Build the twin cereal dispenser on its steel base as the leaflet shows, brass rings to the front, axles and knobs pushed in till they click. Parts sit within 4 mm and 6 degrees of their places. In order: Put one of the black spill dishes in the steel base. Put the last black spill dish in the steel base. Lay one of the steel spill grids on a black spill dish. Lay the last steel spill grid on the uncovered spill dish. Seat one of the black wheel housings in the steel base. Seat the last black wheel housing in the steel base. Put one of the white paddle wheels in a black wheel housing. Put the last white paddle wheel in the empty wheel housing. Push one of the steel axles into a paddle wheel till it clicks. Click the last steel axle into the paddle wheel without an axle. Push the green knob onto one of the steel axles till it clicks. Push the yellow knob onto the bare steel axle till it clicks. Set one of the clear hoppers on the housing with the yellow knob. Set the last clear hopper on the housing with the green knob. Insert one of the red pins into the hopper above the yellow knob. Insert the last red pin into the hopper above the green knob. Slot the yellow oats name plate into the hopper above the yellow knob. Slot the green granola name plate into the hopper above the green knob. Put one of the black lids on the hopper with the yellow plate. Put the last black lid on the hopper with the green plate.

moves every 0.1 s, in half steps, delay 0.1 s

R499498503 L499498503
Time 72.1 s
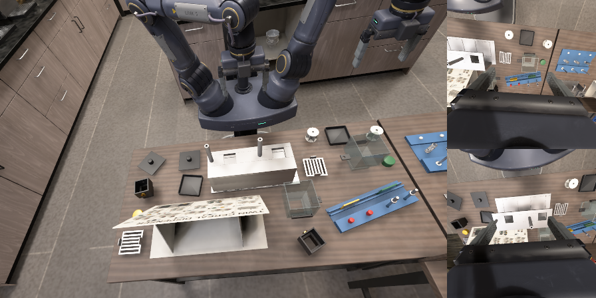C556 R498620380500600500600500505110e434567424 L590607382500600500600500506110e576569456

R499494503 L499494503
R499482503e500482500 L498480501e500482500
R498464501e500464500 L498464501e500464500
R498450501e500454500 L499450503e500454500
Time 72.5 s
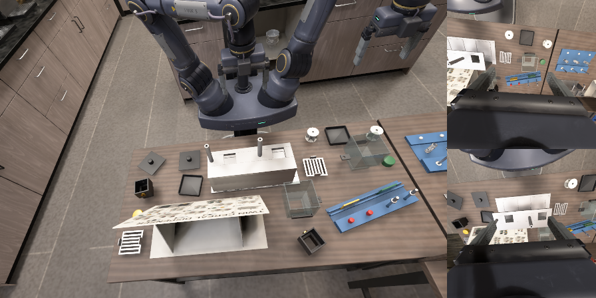C556 R498617380500600500600500506110e434566424 L590604381500600500600500506110e576568456

R499446503e500456500 L497446504e501456497
R499448503e500456500 L496446502e501456497
R499454503e500456500 L498454501e500456500
R496460502e500456500 L499460503e499456503
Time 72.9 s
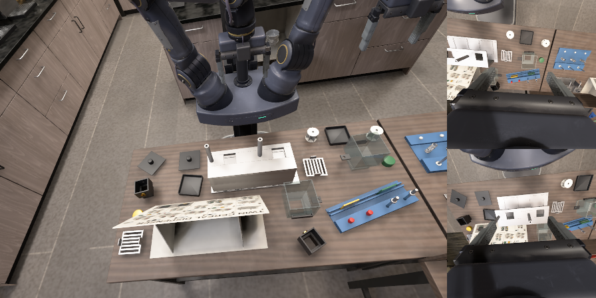C556 R498605380500600500600500506110e434554424 L590593381500600500600500506110e576556455

R497470504e498456501 L499470503e498456505
R499482503 L499482503
R499496503
R498500501
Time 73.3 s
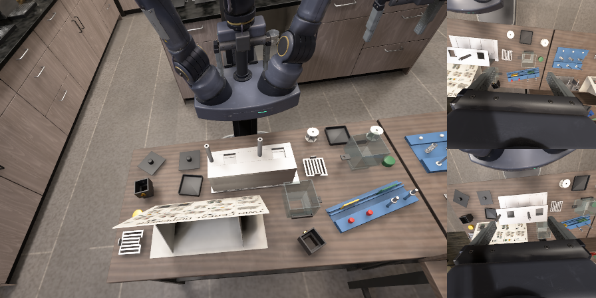C556 R498602381500600500600500506110e434548424 L590589382500600500600500506110e576550456

hold
hold
R481514494500510496500 L488522488490500498500
R462534485500520491500 L475548472479500499500
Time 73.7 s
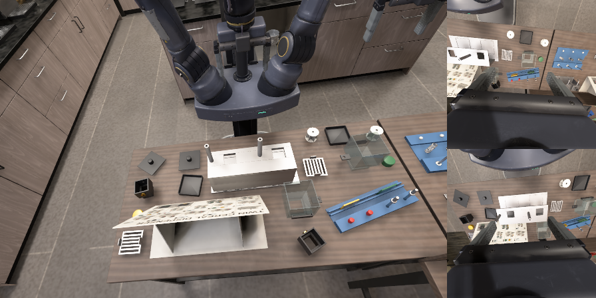C556 R498602380500600500600500505110e434548424 L590589381500600500600500506110e576550456

R439554476503532487500 L463574456468500498500
R428564471504540485500 L459584449463500498500
R421576466505548482500 L460580451465500497500
R421578467505548482500 L468560462470500499500
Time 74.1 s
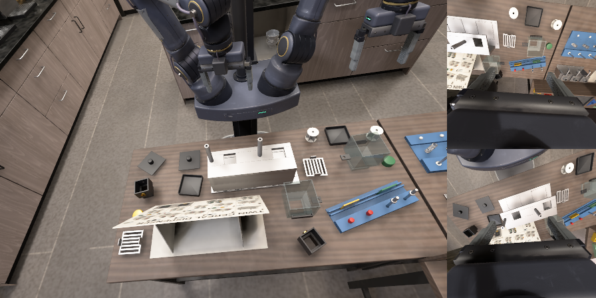C556 R485614375510600501598491480110e427549429 L583605372501598478600500506110e574551462

R423580466505548482500 L479540475479500499500
R423582466506552481500 L488526486487500500500
R427582469506550481500 L495510494
R427586469507550483500 L497502499
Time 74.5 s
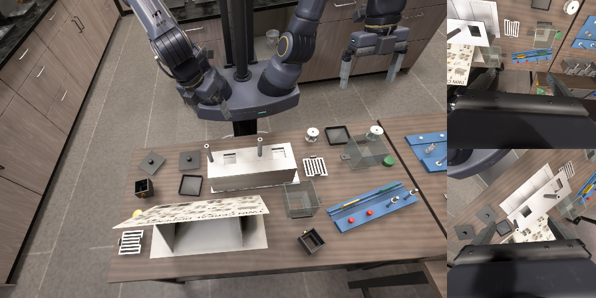C556 R468633366525597499579479443110e422550434 L579613367502594466600500506110e574551465

R429586468509550482500
R430586467511548481500
R430588467513546480500
R433590468513544480500
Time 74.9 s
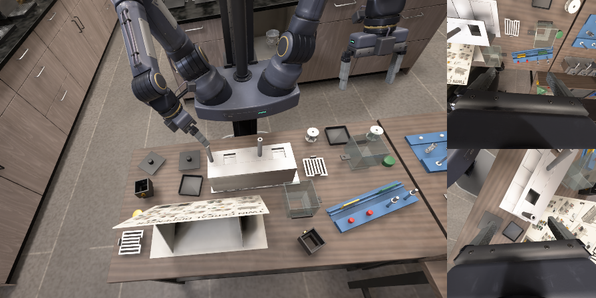C556 R455649360536593497556476420110e423550428 L579613366502594466600500506110e574551465

R434592470514544480500
R435592472516542479500
R435594472518542478500
R438594475518540478500
